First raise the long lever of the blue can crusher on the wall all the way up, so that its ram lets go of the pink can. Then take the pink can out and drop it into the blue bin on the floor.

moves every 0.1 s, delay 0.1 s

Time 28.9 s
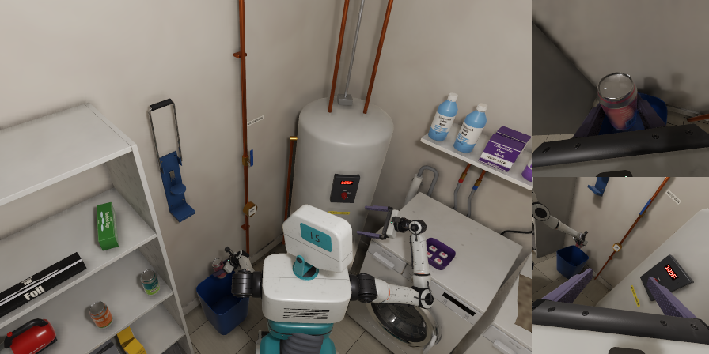C540 R625810539430544556538457582128e673832446 L432953558438576519537506593064e489864482

L509534488504504499500
L506522492504502499500
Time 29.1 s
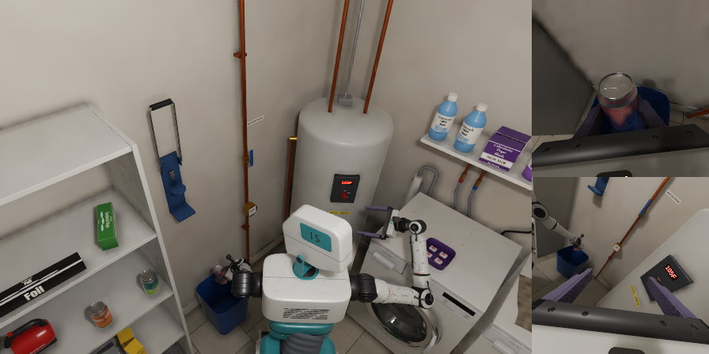C540 R625810539430544556538457582128e673832446 L435964554439575525540502592064e486866479

L503512496502501499500
hold
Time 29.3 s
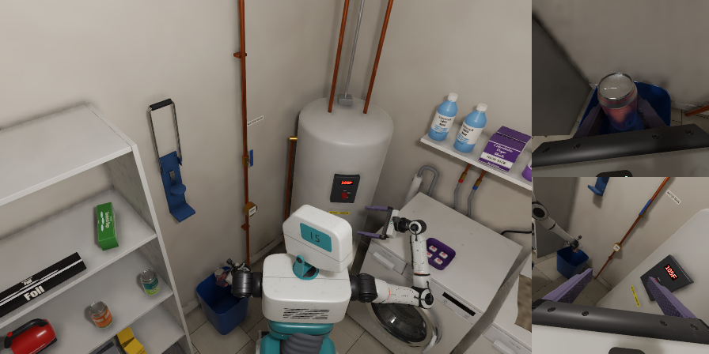C540 R625810538430544556538457582128e673832446 L436967553440575527541500591064e485866479

hold
hold
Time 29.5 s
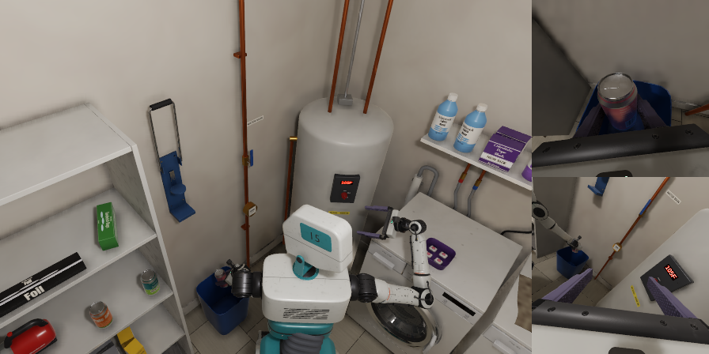C540 R625810538430544556538457582128e673832446 L436967553440575527541500591064e485866479

L500499500500500500536
hold
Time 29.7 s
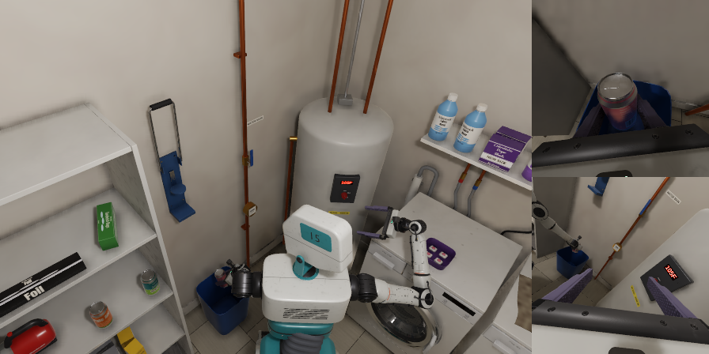C540 R625810538430544556538457582128e673832446 L436967553440575527541500591064e485866480

hold
hold
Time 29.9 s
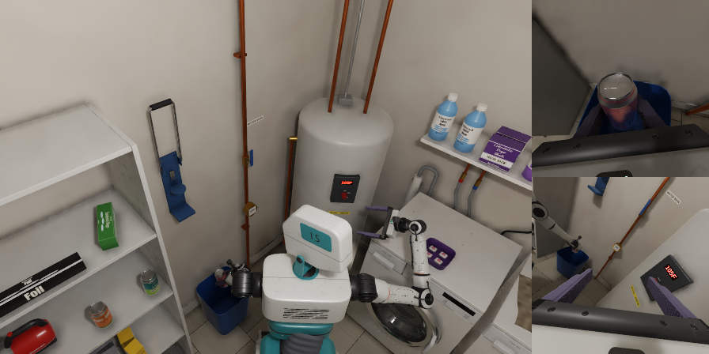C540 R625810538430544556538457582128e673832446 L436967553440575527541500591074e485866479

hold
hold
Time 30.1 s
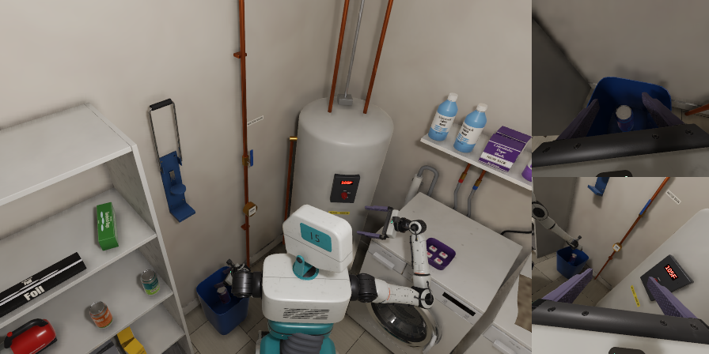C540 R625810538430544556538457582128e673832446 L436967553440575527541500591100e485866479

L500499501
L498491504
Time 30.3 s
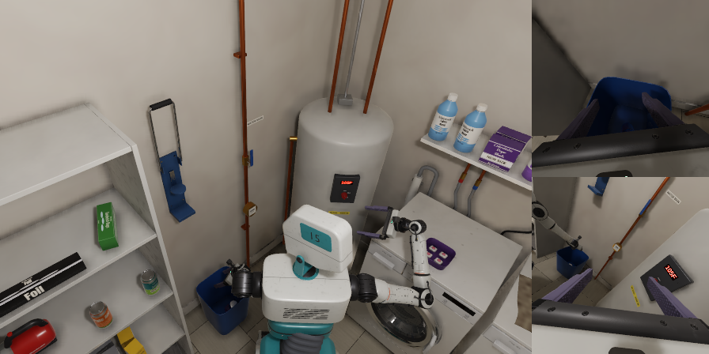C540 R625810538430544556538457582128e673832446 L436967553440575527541500591100e485866479

L495480507
L492469509500500501500
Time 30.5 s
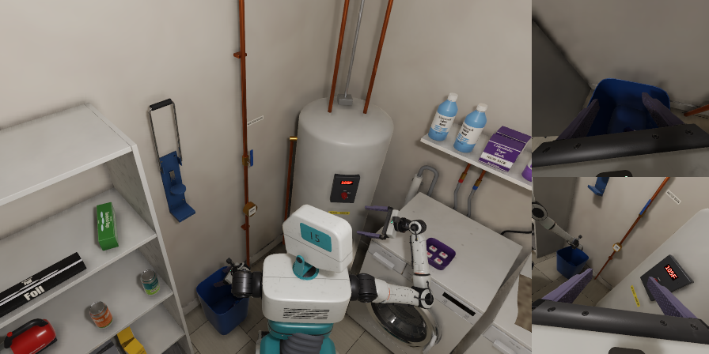C540 R625810539430544556538457582128e673832446 L435964554440575527541500591100e486867478

L490461513
L490459514e510500496
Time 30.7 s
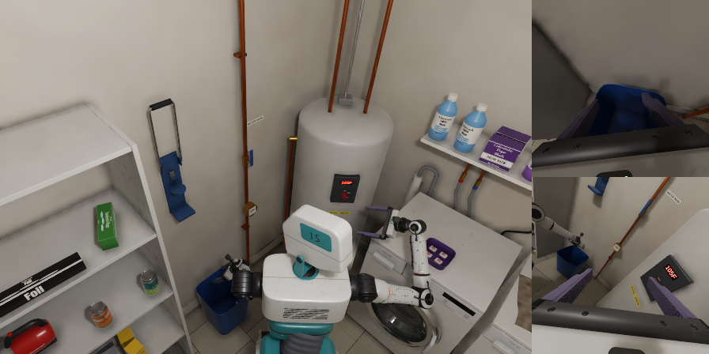C540 R625810538430544556538457582128e673832446 L433956557440575527541500591100e490868476

L491460514501500501500
L493468510
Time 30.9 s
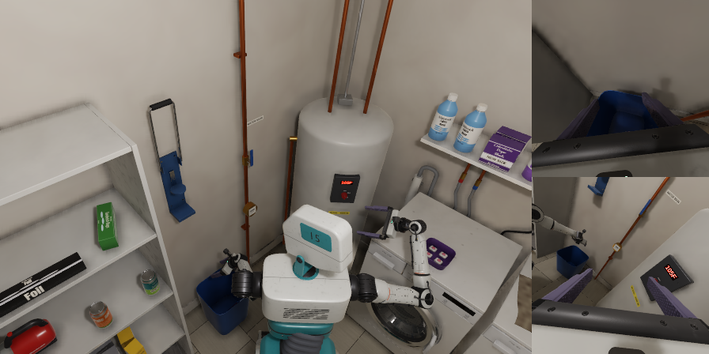C540 R625810538430544556538457582128e673832446 L431947560440575527541500591100e492868475

L495479507
L497489504
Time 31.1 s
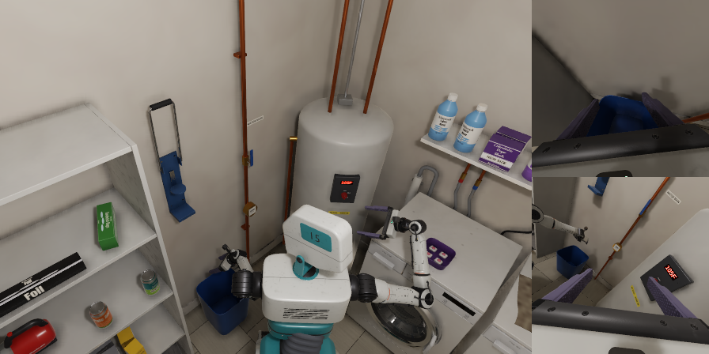C540 R625810538430544556538457582128e673832446 L430941562439575528541500591100e494868475

L498497501500499501500
hold
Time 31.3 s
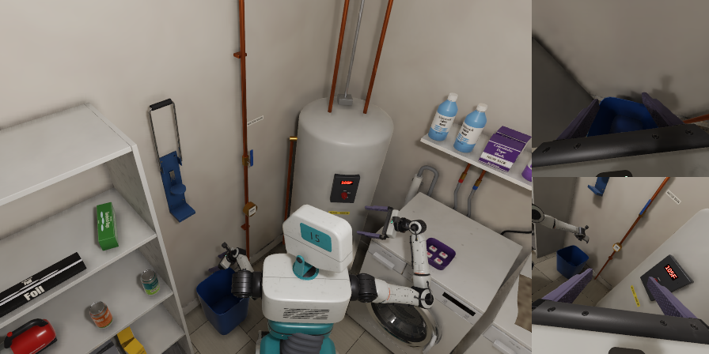C540 R625810538430544556538457582128e673832446 L429939562439574527541500591100e494867476

L500500500
hold
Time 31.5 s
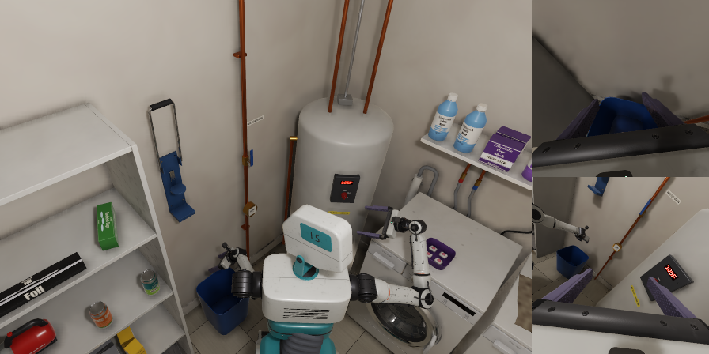C540 R625810539430544556538457582128e673832446 L429939562439574527540500591100e494867476

hold
hold
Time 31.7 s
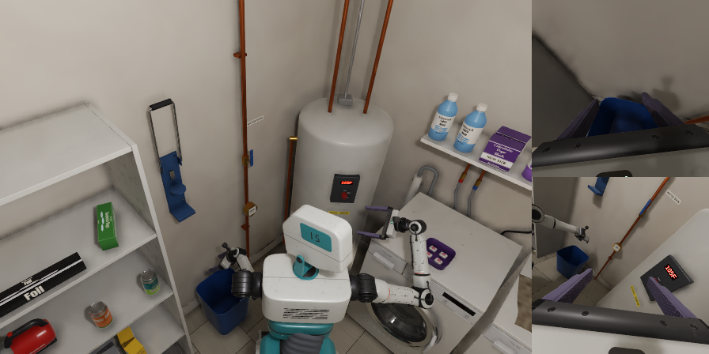C540 R625810538430544556538457582128e673832446 L429939562439574527540500591100e494867476

hold
hold
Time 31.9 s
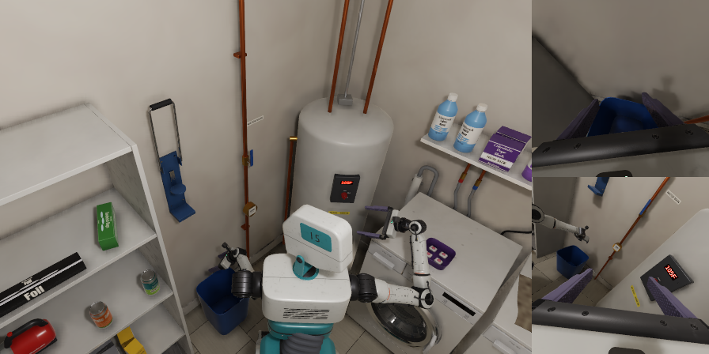C540 R625810538430544556538457582128e673832446 L429939562439574527540500591100e494867476

hold
hold
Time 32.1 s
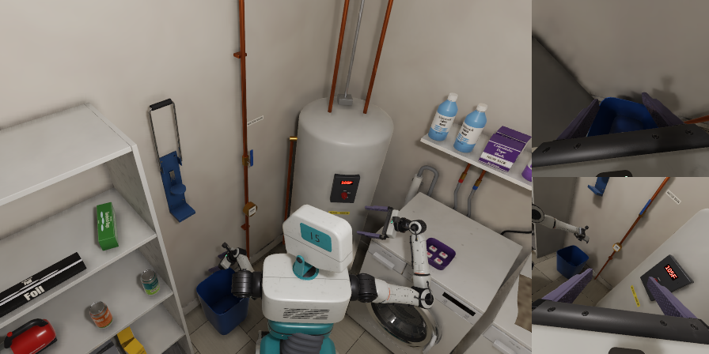C540 R625810538430544556538457582128e673832446 L429939562439574527540500591100e494867476

hold
hold
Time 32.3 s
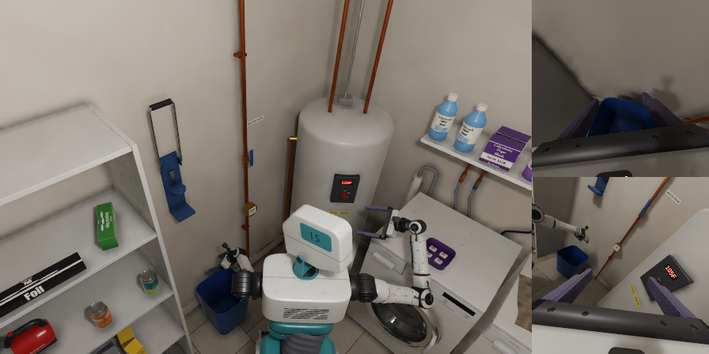C540 R625810538430544556538457582128e673832446 L429939562439574527540500591100e494867476

done
